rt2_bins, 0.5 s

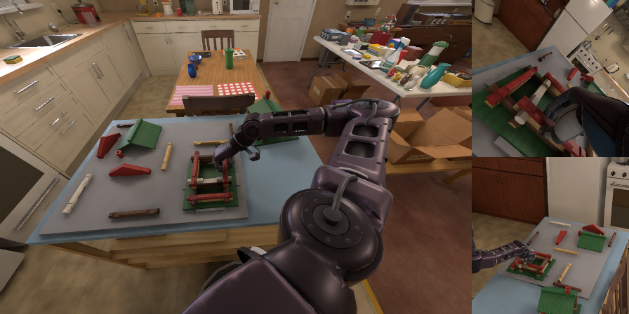R 380 -271 895, 1 -2 -100, 63 77 -1, 14, tips 12 26 104, 20 52 106, 5 52 105, -9 36 47, -18 35 43. Base. Head -45 49. Camera 105 -58 1357, 47 -46 -76, -70 -71 0

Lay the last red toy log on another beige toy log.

0 128 128 128 128 128 128 171 127 118 130 129 137 129 128 137 129 129 125 131 128 128 130 128 128 128 128 128
